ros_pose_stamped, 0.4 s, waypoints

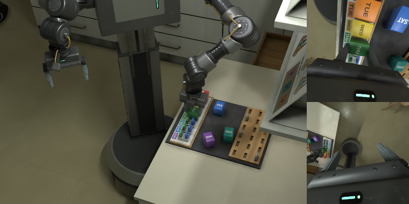R 543 -327 520, 0 0 -100, 0 -100 0, 110. L 411 150 79, -9 0 -100, 58 81 -5, 51. Base. Camera 1781 -226 1606, -69 10 -71, 22 97 -7
right_pose: {position: {x: 0.5427, y: -0.3269, z: 0.5204}, orientation: {x: -1.000, y: 0.000, z: 0.000, w: 0.000}}
right_gripper: {position: 0.1100}
left_pose: {position: {x: 0.4105, y: 0.1503, z: 0.0794}, orientation: {x: -0.307, y: -0.951, z: 0.013, w: 0.042}}
left_gripper: {position: 0.0506}
base: {forward: 0.0000, left: 0.0000, turn_left: 0.000}

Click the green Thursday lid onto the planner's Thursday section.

right_pose: {position: {x: 0.5423, y: -0.3268, z: 0.5207}, orientation: {x: -1.000, y: 0.000, z: 0.000, w: 0.000}}
left_pose: {position: {x: 0.4055, y: 0.1500, z: 0.0733}, orientation: {x: -0.306, y: -0.952, z: 0.007, w: 0.026}}
left_gripper: {position: 0.0396}
base: {forward: -0.0001, left: 0.0000, turn_left: 0.000}
